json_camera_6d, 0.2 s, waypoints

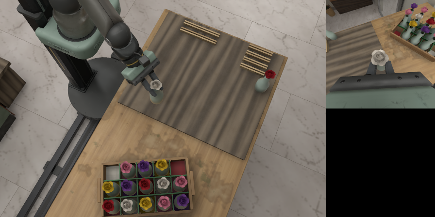R -23 -62 985, 49 68 55, -68 69 -24, 21. Base. Camera 1946, 0 -33 -94
{"arm": {"position": [-0.023, -0.062, 0.985], "rotation": [0.543, 0.255, -0.800, -0.683, 0.688, -0.245], "gripper": 0.021}, "base": [0.000, 0.000, 0.000]}

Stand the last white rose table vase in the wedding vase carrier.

{"arm": {"position": [-0.037, -0.057, 0.980], "rotation": [0.539, 0.262, -0.801, -0.688, 0.685, -0.239], "gripper": 0.000}, "base": [0.000, 0.000, 0.000]}
